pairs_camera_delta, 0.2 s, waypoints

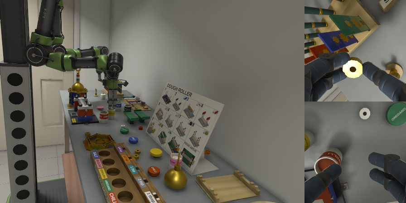R -217 15 1120, -9 96 25, 35 26 -90, 35, tips 0 -26 146, 12 25 147, -12 25 147. L -381 -168 1701, 12 75 65, -43 63 -64, 15, tips 0 16 145, 12 -16 146, -12 -17 147. Base. Camera 456, 10 -96 -26

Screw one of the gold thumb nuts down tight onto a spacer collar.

R: position x=+0 y=+0 z=+0 rotation rx=+0.1 ry=+0.0 rz=+0.0 grip=-1 thumb thumb_x=+0 thumb_y=+0 thumb_z=+0 index index_x=+0 index_y=+0 index_z=+0 middle middle_x=+0 middle_y=+0 middle_z=+0 | L: position x=+27 y=-12 z=-26 rotation rx=-4.0 ry=-35.3 rz=-17.4 grip=-15 thumb thumb_x=+0 thumb_y=-11 thumb_z=-4 index index_x=+0 index_y=+9 index_z=-3 middle middle_x=+0 middle_y=+10 middle_z=-3 | base forward=+0 left=+0 turn_left=+0.0
